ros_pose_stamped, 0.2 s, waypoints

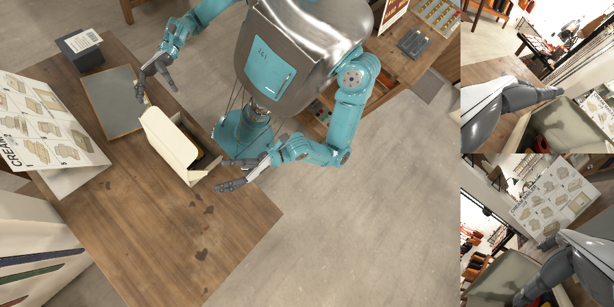R 517 -148 193, 47 87 -18, 81 -50 -30, 96, tips 15 -12 123, 21 102 126, 4 106 126. L 515 158 193, 48 -86 -17, -81 -50 30, 61, tips 72 -48 111, 23 -121 117, 4 -128 120. Base. Camera 716 245 822, -35 -14 -93, -71 68 16
right_pose: {position: {x: 0.5171, y: -0.1479, z: 0.1927}, orientation: {x: -0.711, y: -0.288, z: -0.494, w: 0.409}}
right_gripper: {position: 0.0960}
right_thumb: {thumb_x: 0.0151, thumb_y: -0.0119, thumb_z: 0.1231}
right_index: {index_x: 0.0208, index_y: 0.1016, index_z: 0.1255}
right_middle: {middle_x: 0.0044, middle_y: 0.1064, middle_z: 0.1255}
left_pose: {position: {x: 0.5149, y: 0.1580, z: 0.1931}, orientation: {x: 0.711, y: -0.283, z: 0.497, w: 0.409}}
left_gripper: {position: 0.0612}
left_thumb: {thumb_x: 0.0724, thumb_y: -0.0483, thumb_z: 0.1107}
left_index: {index_x: 0.0232, index_y: -0.1210, index_z: 0.1169}
left_middle: {middle_x: 0.0043, middle_y: -0.1279, middle_z: 0.1198}
base: {forward: 0.0000, left: 0.0000, turn_left: 0.000}

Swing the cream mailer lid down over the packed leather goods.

right_thumb: {thumb_x: 0.0150, thumb_y: -0.0120, thumb_z: 0.1231}
right_index: {index_x: 0.0211, index_y: 0.1057, index_z: 0.1236}
right_middle: {middle_x: 0.0043, middle_y: 0.1068, middle_z: 0.1253}
left_pose: {position: {x: 0.5149, y: 0.1583, z: 0.1933}, orientation: {x: 0.711, y: -0.283, z: 0.497, w: 0.409}}
left_gripper: {position: 0.0959}
left_thumb: {thumb_x: 0.0200, thumb_y: 0.0095, thumb_z: 0.1236}
left_index: {index_x: 0.0208, index_y: -0.1056, index_z: 0.1239}
left_middle: {middle_x: 0.0043, middle_y: -0.1082, middle_z: 0.1253}
